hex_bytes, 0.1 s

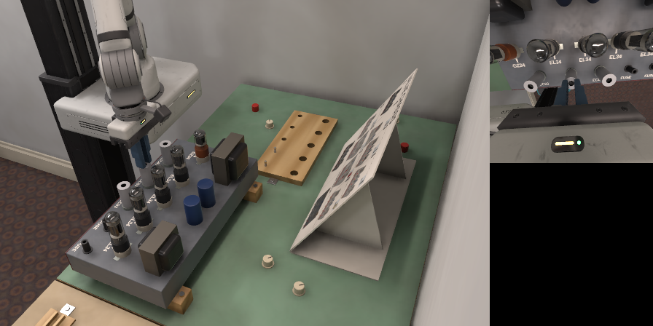R -260 631 815, 1 100 -1, -43 -1 -90, 12. Base. Camera 795, -3 62 78, 100 6 0

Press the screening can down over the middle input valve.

80080082C800800800E4D800800800
